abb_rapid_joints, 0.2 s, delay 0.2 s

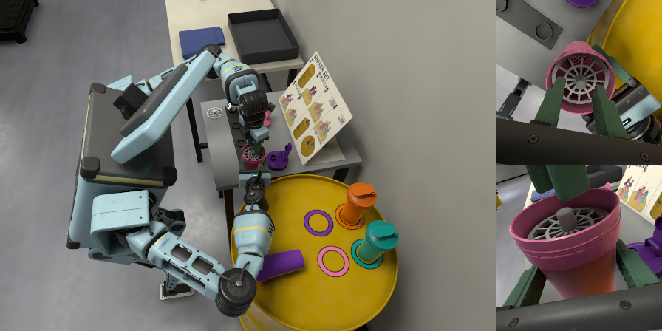R joints 111 48 -98 118 -33 9 -69, 467 -1 137, 17 96 -22, 98 -18 -1, 74. L joints 137 13 -87 90 -72 96 -80, 469 2 219, 2 0 -100, 36 -93 1, 33. Torso joints 398. Base. Camera 289 -697 1078, 13 58 -80, 98 -21 1
T_ROB_R: MoveAbsJ [110.7,47.8,-98.2,118.3,-32.7,8.6,-68.9], vmax, fine, tool0;
T_ROB_R: g_MoveTo 73.9;
T_ROB_L: MoveAbsJ [136.6,12.7,-87.2,90.0,-72.5,96.4,-80.0], vmax, fine, tool0;
T_ROB_L: g_MoveTo 32.7;
Set_torso [397.8];
Set_base [0.0,0.0,0.0];

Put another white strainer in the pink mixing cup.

T_ROB_R: MoveAbsJ [110.6,47.9,-98.1,118.4,-32.7,8.7,-69.0], vmax, fine, tool0;
T_ROB_R: g_MoveTo 64.0;
T_ROB_L: MoveAbsJ [137.9,24.5,-90.6,91.9,-71.6,97.3,-51.2], vmax, fine, tool0;
T_ROB_L: g_MoveTo 101.7;
Set_base [-0.1,0.0,0.0];
